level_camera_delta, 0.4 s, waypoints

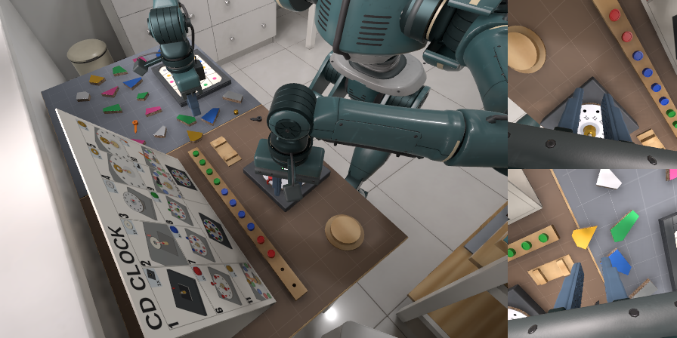R -182 477 546, 0 100 1, -42 -1 91, 25. L 36 482 292, 0 100 0, -97 0 25, 25. Base. Camera 1332, -5 81 58, 100 6 0

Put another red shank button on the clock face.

R500500500 L469519407499500500500 B500500500
